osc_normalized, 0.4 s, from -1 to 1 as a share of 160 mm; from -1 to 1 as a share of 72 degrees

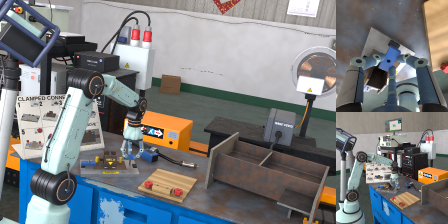R 422 -73 975, 0 0 -100, -81 -59 0, 28, tips 0 -27 147, 16 10 145, -17 11 145. Base. Camera -982 -718 1624, 91 32 -26, 36 -92 13

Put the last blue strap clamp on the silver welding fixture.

[-0.005, -0.008, -0.032, 0.038, -0.049, -0.010, 0.81, 0.000, 0.000, 0.000, 0.000, 0.000, 0.000, 0.000, 0.000, 0.000, 0.000, 0.000, 0.000]
